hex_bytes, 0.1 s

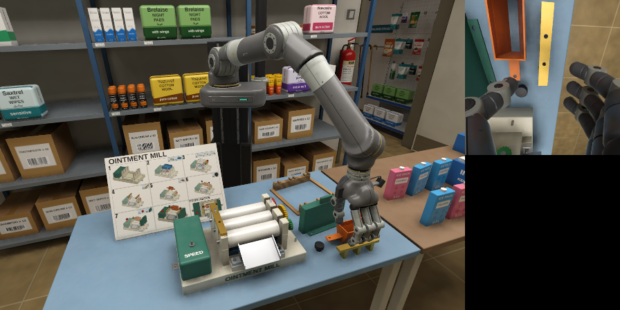R 346 551 616, 2 100 -6, 29 -6 -96, 72, tips 0 -49 176, 30 47 178, 0 47 178, -30 47 178. Base. Camera 664, -1 43 90, 100 3 0

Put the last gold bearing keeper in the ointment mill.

80080986A80080080098980086C8008007958008007977F78007887FF800800800
